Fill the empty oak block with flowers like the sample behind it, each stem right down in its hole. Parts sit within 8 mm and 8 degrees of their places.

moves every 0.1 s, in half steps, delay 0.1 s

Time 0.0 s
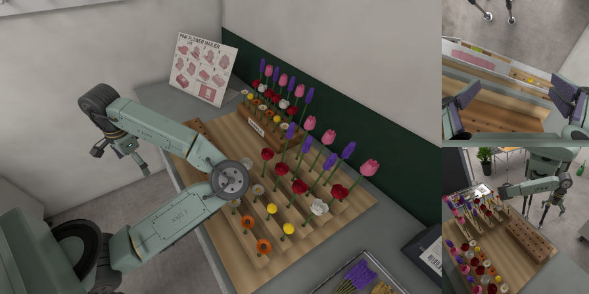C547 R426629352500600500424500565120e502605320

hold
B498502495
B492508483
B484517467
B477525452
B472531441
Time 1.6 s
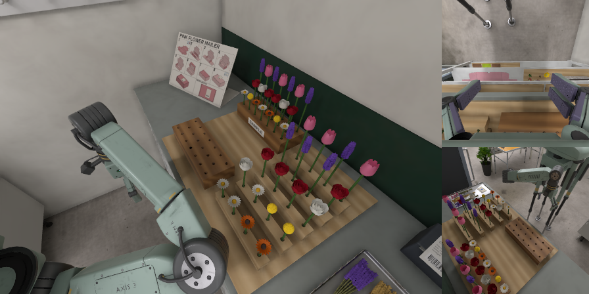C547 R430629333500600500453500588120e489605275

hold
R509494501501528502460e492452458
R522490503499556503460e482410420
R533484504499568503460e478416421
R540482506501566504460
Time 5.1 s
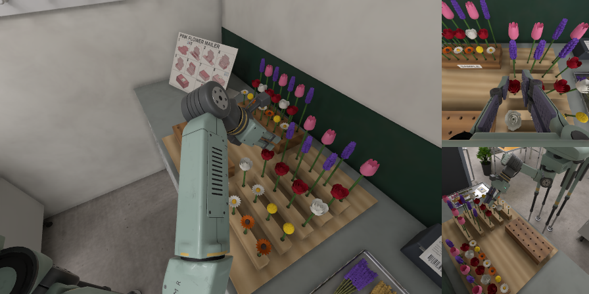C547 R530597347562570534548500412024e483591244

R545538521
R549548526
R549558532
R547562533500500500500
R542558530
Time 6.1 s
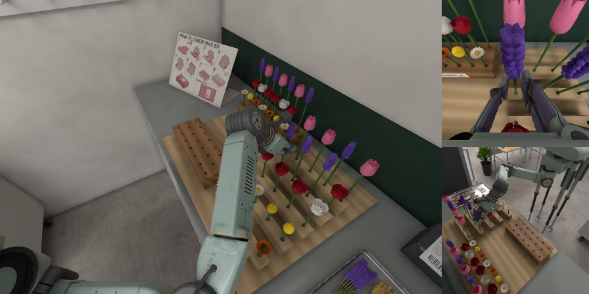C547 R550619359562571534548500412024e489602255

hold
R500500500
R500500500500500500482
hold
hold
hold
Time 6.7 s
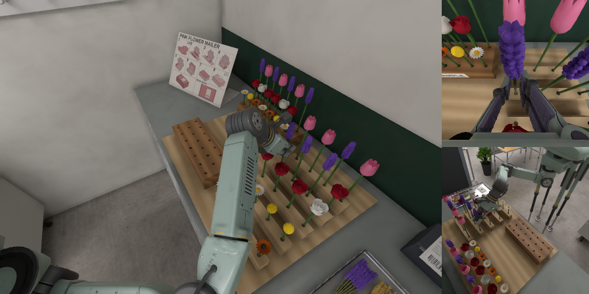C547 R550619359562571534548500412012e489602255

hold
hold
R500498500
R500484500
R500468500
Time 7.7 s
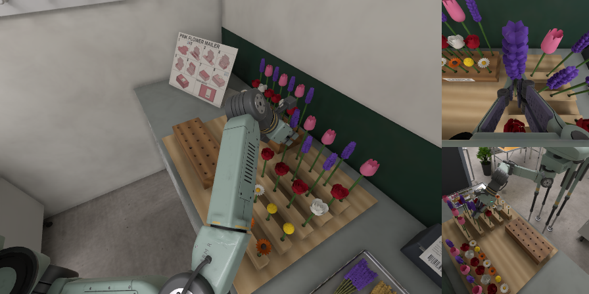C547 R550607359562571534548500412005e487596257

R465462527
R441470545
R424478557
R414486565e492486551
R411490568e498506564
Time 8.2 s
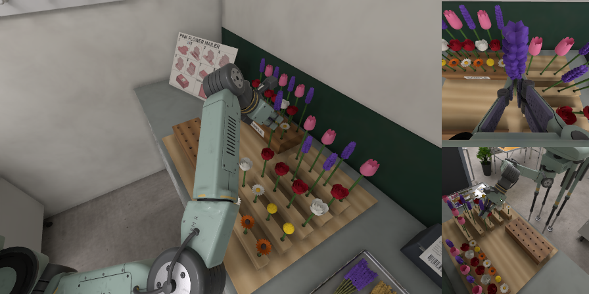C547 R536598369562571534548500412005e485590265

R409494568e496506569
R411498568
R409502568
R407502569
R408504571
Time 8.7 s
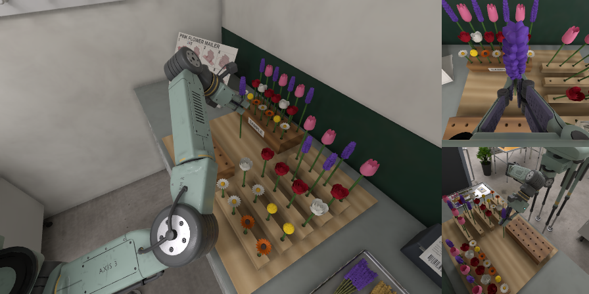C547 R512597388562571534548500412005e482588282

R407506569
R409506568
R411508568
R409510568
R409510568
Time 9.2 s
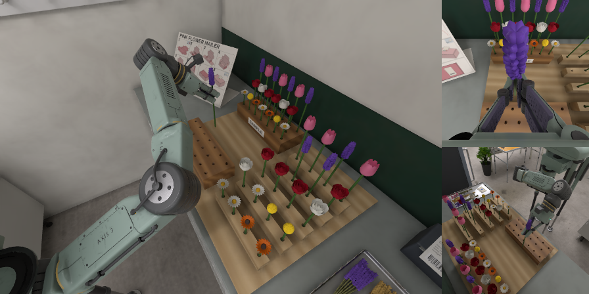C547 R488599406562571533548500412005e474585301

R417510561
R431510553
R448510539
R463508527
R483504512
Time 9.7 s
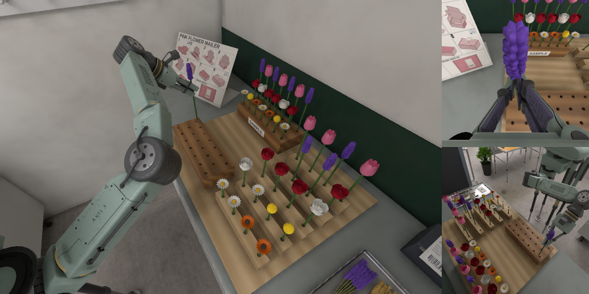C547 R469602421562571533547500412005e461585318

hold
hold
hold
R502506499e504510501
R504514499
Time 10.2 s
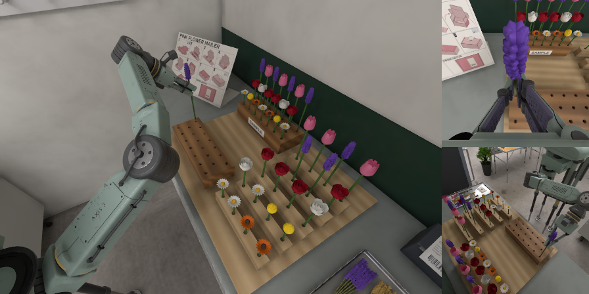C547 R467602422562571534548500412005e460585320

R504528501
R501536502
R500546500
R500552500
R500546500
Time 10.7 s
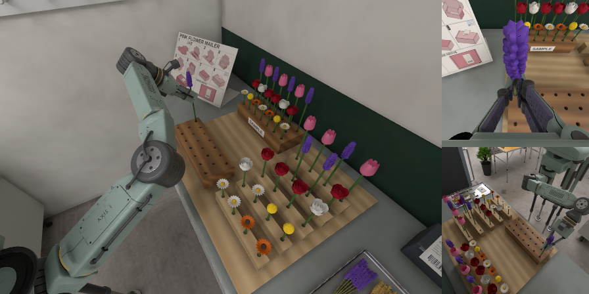C547 R468611422562571534548500412005e463589320

R500534500
R500516500
hold
hold
R500500500500500500518
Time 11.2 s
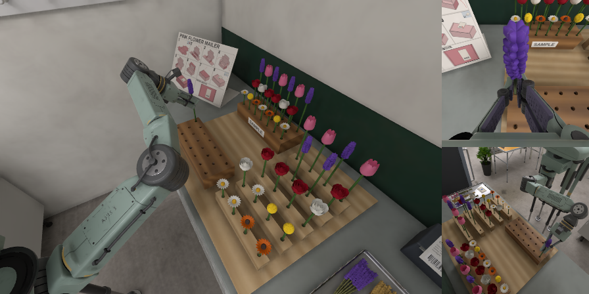C547 R468617422562571534548500412005e465592319

hold
hold
hold
hold
hold
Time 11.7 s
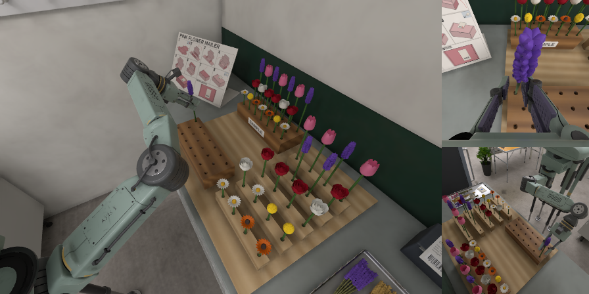C547 R468617422562571534548500412024e465592319

R497498499
R487488494
R475472487
R469460483
R471454476
R486456465
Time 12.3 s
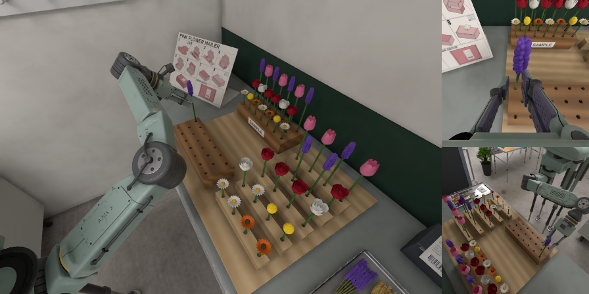C547 R463611419562570534548500412024e463589319

R504456450
R525460435
R543464427
R558470422
R569472418e548500416
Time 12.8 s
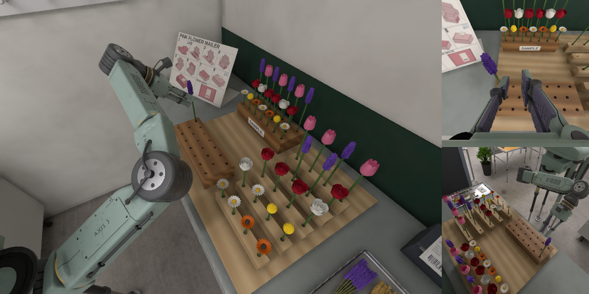C547 R468600403562570534548500412024e469583308

R574476418e544506418
R578480419e540508413
R580484423e533510415
R582486422e529514416
R584490423
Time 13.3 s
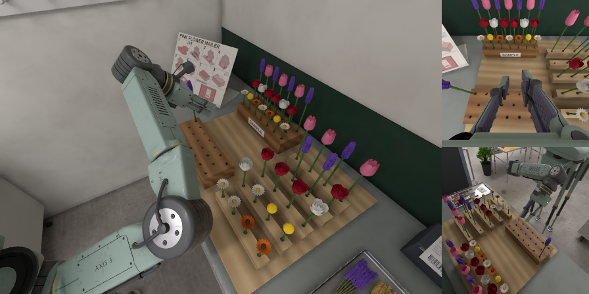C547 R488594381562570534548500412024e480585284

R587492425
R585494427
R590498428
R588500430
R589504432e509530440
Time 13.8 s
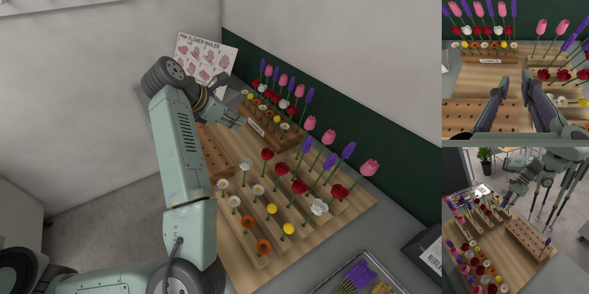C547 R509592363562571534548500412024e485590263

R590508434e509536444
R592516435
R594524441
R592532446
R582542460
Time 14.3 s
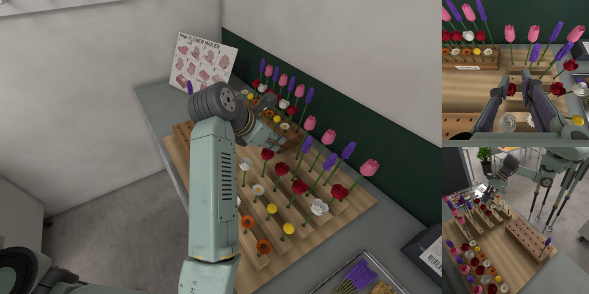C547 R535596344562571534548500412024e487599247

R573552471
R561560492
R551566508
R543566521
R536556526
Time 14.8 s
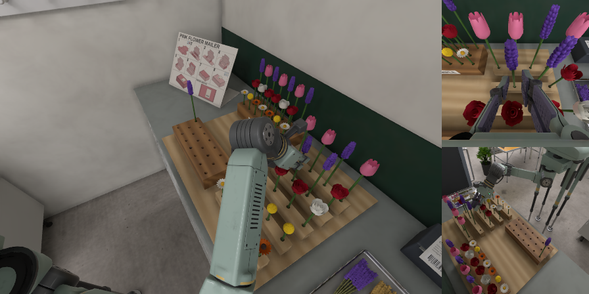C547 R553612340562571534548500412024e488609243

R526538521
R517524513
R509512503
R503502501
hold
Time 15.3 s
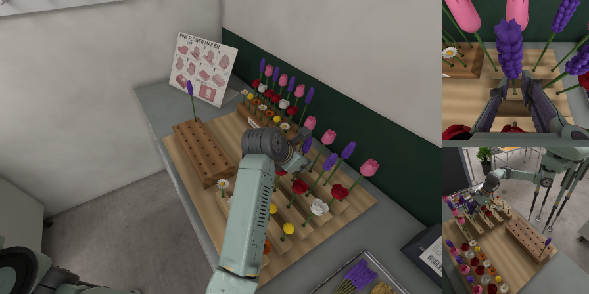C547 R558620344562571534548500412024e490613247

hold
R498500501500500500483
hold
hold
hold
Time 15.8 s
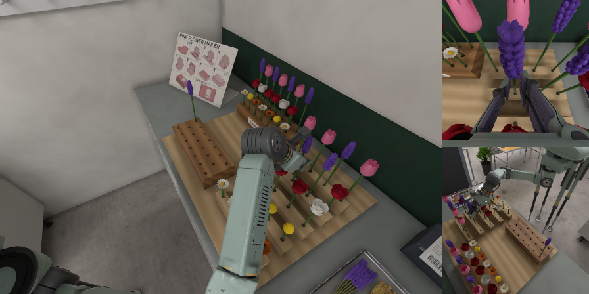C547 R558620344562571534548500412017e490613247

hold
hold
R500498500
R500484500500500500497
R500468500
R500452500
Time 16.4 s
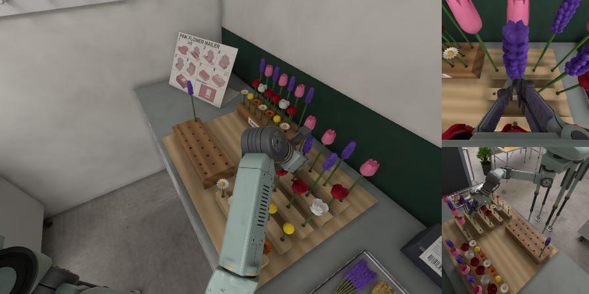C547 R558619344562571534548500412005e490613247

R500444500
R500446500
R498452501
R485460511
R467466526
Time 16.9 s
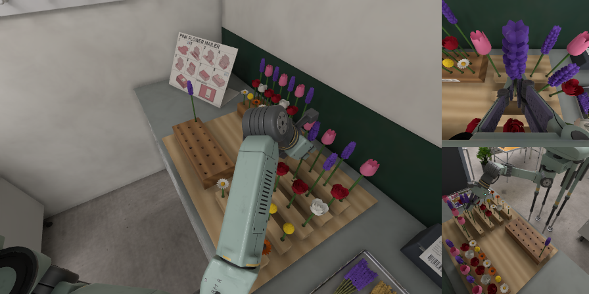C547 R558605344562571534548500412004e489605250

R448472539
R436478547e499486528
R424484555
R417490560
R412494563
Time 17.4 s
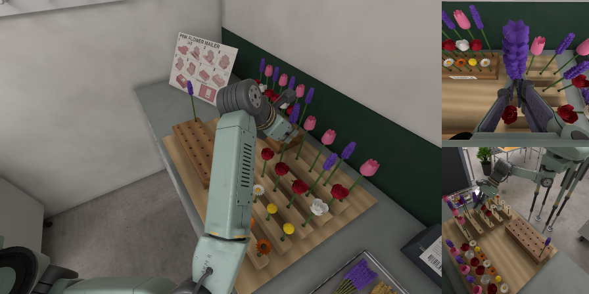C547 R544598355562570534548500412004e488599257

R408496566
R410500566
R406502567
R408504565
R410504564
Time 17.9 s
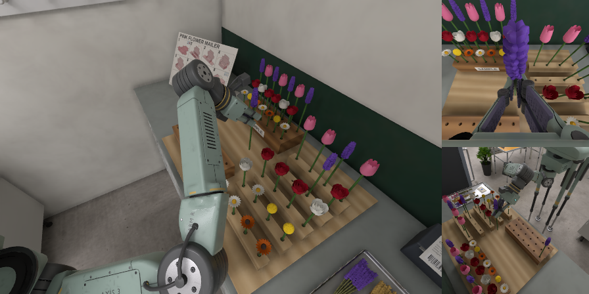C547 R519597372562570534548500412004e486594270

R410508564e482488571
R410510566e480494572
R413510563
R418510559
R425510553
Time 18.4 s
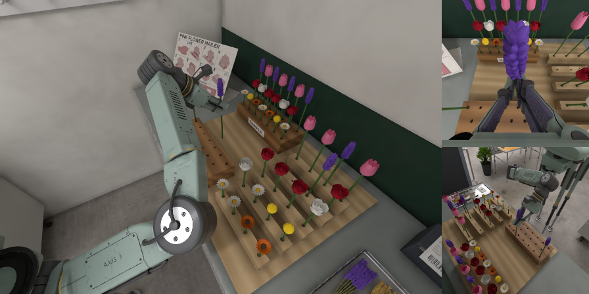C547 R495599390563570534548500412004e481590289

R437510544
R449508536
R467508526
R483504512
hold
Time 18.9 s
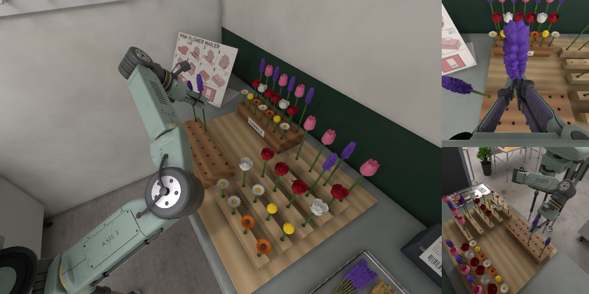C547 R480602401562571534548500412004e475588302

R500500500
hold
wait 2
R500506500
R500516500
R500528500
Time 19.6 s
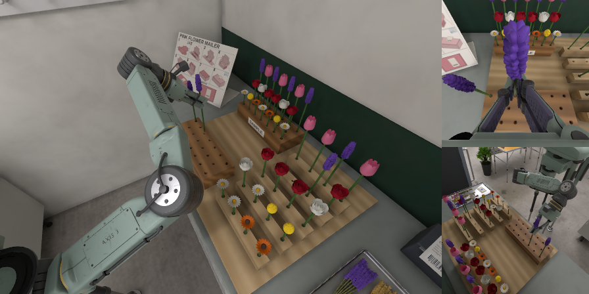C547 R479602401562571534548500412004e475589302

R500536500
R500546500
R500552500
R502546499
R500534500
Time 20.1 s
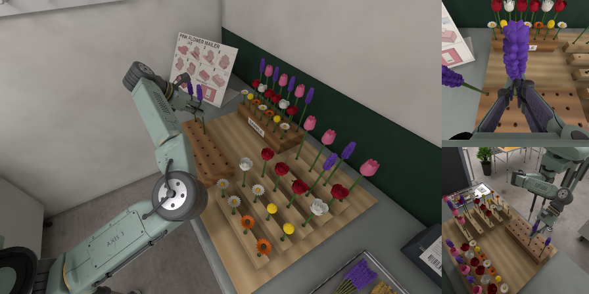C547 R479613401562571534548500412004e477593301

R500516500
hold
hold
R500500500500500500518
hold
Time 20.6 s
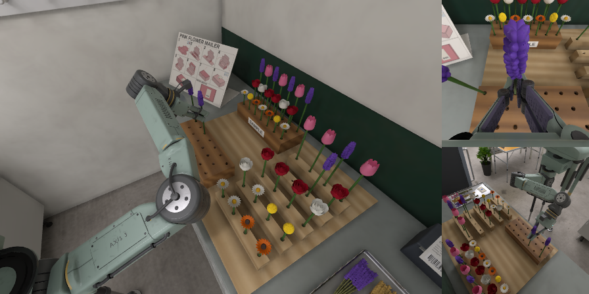C547 R479617401562570534548500412004e478595301

hold
hold
hold
hold
R492494496
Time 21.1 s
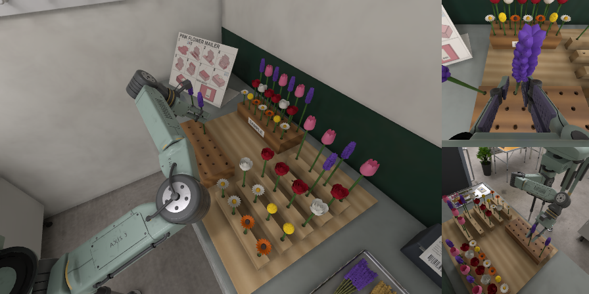C547 R479617401562570534548500412024e478595301

R480480492
R472464484
R467452477e493480498
R478450465e498480488
R494450451
